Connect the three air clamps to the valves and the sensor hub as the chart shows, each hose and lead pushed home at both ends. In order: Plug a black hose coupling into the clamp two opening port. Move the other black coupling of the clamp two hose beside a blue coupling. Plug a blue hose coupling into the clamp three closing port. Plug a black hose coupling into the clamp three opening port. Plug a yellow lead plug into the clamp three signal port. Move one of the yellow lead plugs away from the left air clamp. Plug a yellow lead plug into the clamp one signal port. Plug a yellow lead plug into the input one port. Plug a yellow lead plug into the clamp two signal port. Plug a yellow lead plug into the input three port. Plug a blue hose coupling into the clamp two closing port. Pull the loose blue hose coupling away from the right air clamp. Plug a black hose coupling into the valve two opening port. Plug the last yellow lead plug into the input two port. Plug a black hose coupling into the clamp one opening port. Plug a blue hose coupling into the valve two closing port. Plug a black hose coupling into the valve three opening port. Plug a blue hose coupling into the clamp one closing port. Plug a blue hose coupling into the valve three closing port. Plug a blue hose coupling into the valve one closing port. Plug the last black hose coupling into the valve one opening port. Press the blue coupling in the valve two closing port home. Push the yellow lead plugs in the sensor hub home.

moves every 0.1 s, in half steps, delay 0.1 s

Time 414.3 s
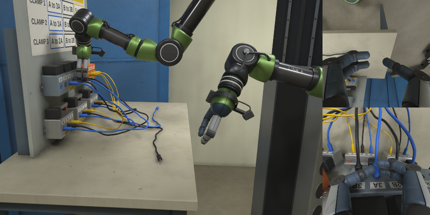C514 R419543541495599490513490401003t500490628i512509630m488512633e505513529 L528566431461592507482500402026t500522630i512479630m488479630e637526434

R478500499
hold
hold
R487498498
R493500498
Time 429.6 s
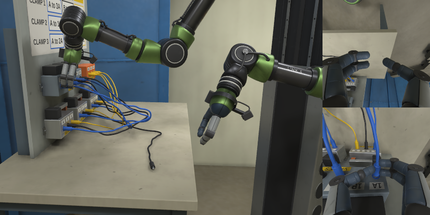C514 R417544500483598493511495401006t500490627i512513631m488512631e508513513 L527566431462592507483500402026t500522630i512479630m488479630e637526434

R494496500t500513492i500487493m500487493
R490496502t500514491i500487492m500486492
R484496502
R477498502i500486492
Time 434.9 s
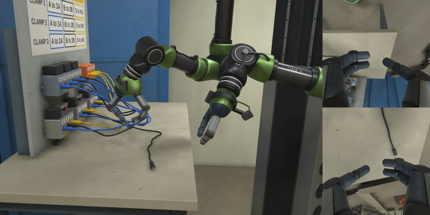C514 R478570469502599484599496489026t500478630i512521631m488521630e560528533 L527566431462592507483500402026t500522630i512479630m488479630e637526434

R584598450494452506500
R565586457493464505500
R543568467494476502500
R525548476
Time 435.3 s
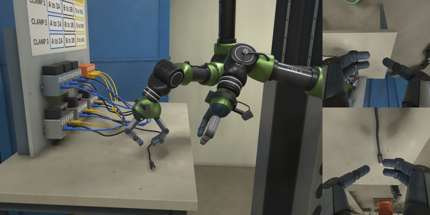C514 R491586461504598482599499516026t500478630i512521631m488521630e564527539 L527566431462592507483500402026t500522630i512479630m488479630e637526434

R512528485
hold
R501504497
hold
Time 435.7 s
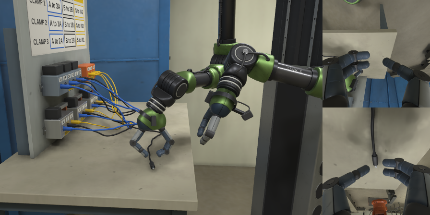C514 R493591459504598481598499519026t500478630i512521631m488521630e564527538 L527566431462592507483500402026t500522630i512479630m488479630e637526434

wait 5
R501500502
hold
hold
R500506500
R500514500
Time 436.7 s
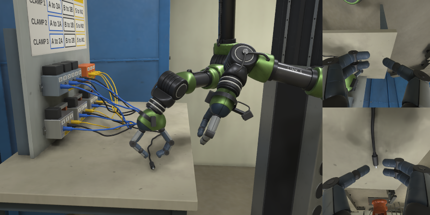C514 R493591459504598481598499519026t500478630i512521631m488521630e564527538 L527566431462592507483500402026t500522630i512479630m488479630e637526434

R499526498
R499532498
R500532500
R501528502
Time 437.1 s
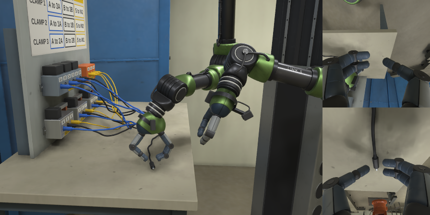C514 R493595458504598481598499519026t500478630i512521631m488521630e563527537 L527566431462592507483500402026t500522630i512479630m488479630e637526434

R502520506
R500514506499502503500t500505500i500496500m500496500
Ri500495500m500495500
R501506504t500505500i500495500
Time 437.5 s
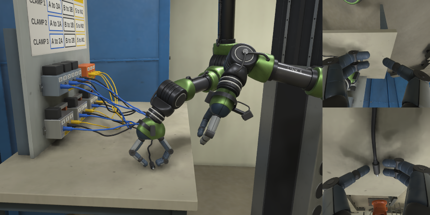C514 R493599459504598481598500519022t500480630i512519630m488519630e563527538 L527566431462592507483500402026t500522630i512479630m488479630e637526434

R503506501500500500500t500505500i500495500m500495500
R503506501t500505500i500495500m500495500
R503506501t500505500m500495500
Rt500499500i500501501m500498500
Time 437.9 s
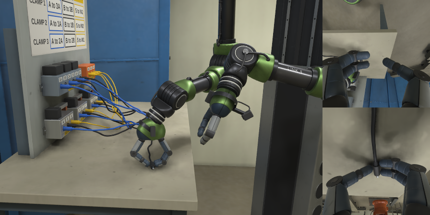C514 R493599459503598480598500518011t500486629i512514630m488514631e563527538 L528566431462592507483500402026t500522630i512479630m488479630e637525434

Rt500504498i500498499m500497498
Rt500508495i500495497m500494496
Rt500512493i500492497m500492495
hold
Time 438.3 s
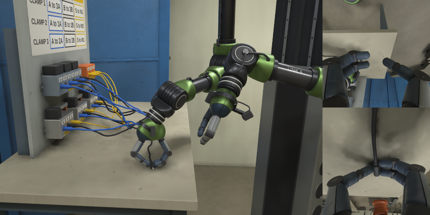C514 R493599459503598480598500518009t500487628i512513629m488513630e563527538 L528566431462592507483500402026t500522630i512479630m488479630e637526434

Rm500492496
R501502502t500509495
R501498502i500492497
R499488504500502500500
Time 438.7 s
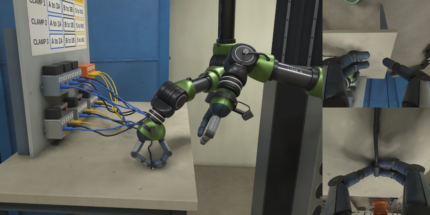C514 R493599459504598481598500518008t500488628i512513629m488513630e563527537 L528566431462592507483500402026t500522630i512479630m488479630e637526434

R499468509500508500500
R499444515499516498500t500508496i500494498m500493497
R498418524501528497500t500506497m500494498
R495400534502540495500
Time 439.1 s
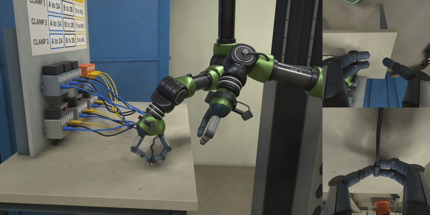C514 R492592461503598480599499511007t500489628i512513630m488512630e564527539 L527566431462592507483500402026t500522630i512479630m488479630e637526434

R490388542502550495500t500507496i500493497m500493497
R483386553502560495500t500509495i500492496m500492496
R474390563501568496500t500510494i500491495m500491495
R464394571501574496500
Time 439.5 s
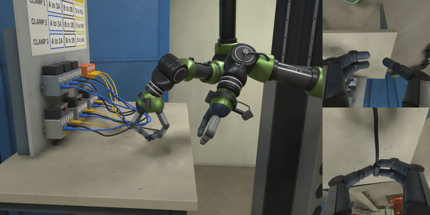C514 R490574469499598480598497480007t500489628i512513630m488512630e565527540 L527566431462592507483500402026t500522630i512479630m488479630e637526434

R458398577500578494500
R454400578500580494500
R448404579499578496500
R438408576499574498500
